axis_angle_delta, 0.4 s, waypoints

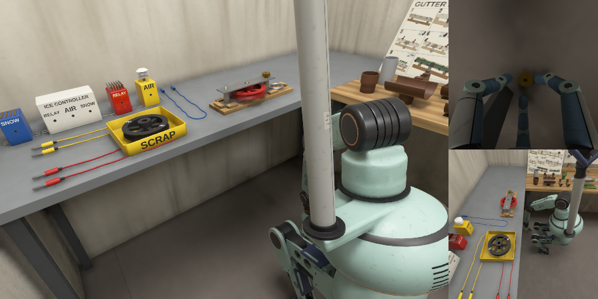R 303 -184 45, -6 -9 -99, 85 52 -10, 44, tips 0 -30 147, 26 15 147, -26 15 147. Base. Camera -390 546 1180, 78 -32 -53, -42 -91 -8

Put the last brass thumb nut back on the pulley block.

position: 0.0 0.2 -2.7; gripper: 4.5; thumb: 0.0 0.0 0.0; index: 0.1 0.1 0.0; middle: -0.1 0.1 0.0
base: 0.0 0.0 0.0
